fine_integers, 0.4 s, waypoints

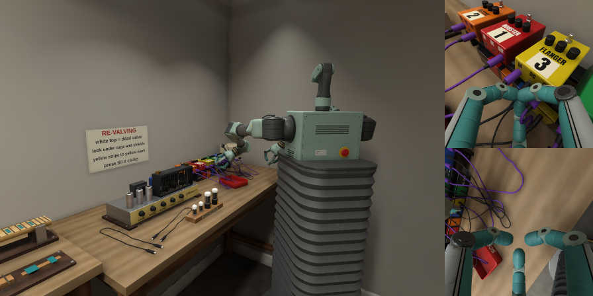R 484 88 120, 42 38 -82, -61 -56 -57, 20, tips 0 -18 133, 15 9 132, -15 9 133. L 600 429 81, -4 85 -52, 81 33 48, 1, tips 0 6 130, 5 -5 135, -11 -5 134. Base. Camera -987 567 482, 98 -11 -17, -12 -99 1
48406,8839,11993,-23520,10340,-3252,1963,0,-1780,13298,1538,888,13227,-1538,914,13290,59997,42878,8113,-10734,-21368,-11692,81,0,631,13042,523,-453,13456,-1099,-477,13394,0,0,0

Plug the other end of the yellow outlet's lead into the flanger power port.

48383,8640,11993,-23436,10382,-3284,2038,0,-1795,13303,1588,966,13290,-1562,924,13305,60952,44177,8713,-10645,-21321,-11718,1132,0,-487,12115,-1843,1075,10951,1318,730,11182,4,-6,-3
